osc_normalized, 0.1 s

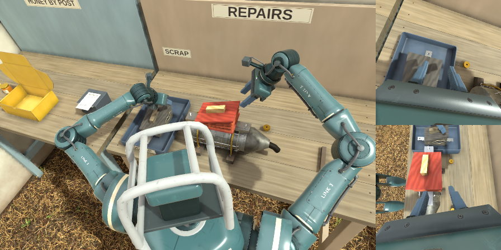R 496 -48 260, 2 55 -83, 98 16 13, 50. L 533 314 126, 60 -3 -80, -1 -100 3, 50. Base. Camera -171 -165 921, 57 31 -76, 33 -93 -13

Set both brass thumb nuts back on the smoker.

[0.079, -0.103, -0.114, -0.110, -0.036, 0.071, 0.10, 0.061, -0.105, -0.026, -0.005, 0.131, 0.010, 0.10, 0.000, 0.000, 0.000]
